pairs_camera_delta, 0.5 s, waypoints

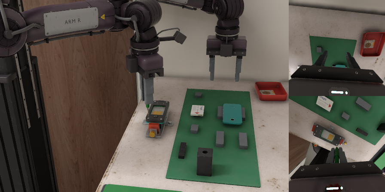R 7 3 930, 4 90 43, 35 39 -85, 13. L 240 -59 1120, 4 91 42, 98 5 -20, 62. Base. Camera 496, -4 -90 -42

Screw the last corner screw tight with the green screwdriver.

R: position x=+1 y=-2 z=-1 rotation rx=-2.1 ry=-50.1 rz=-23.4 grip=-13 | L: position x=+0 y=+0 z=-1 rotation rx=+0.1 ry=+0.0 rz=+0.0 | base forward=+0 left=+0 turn_left=+0.0
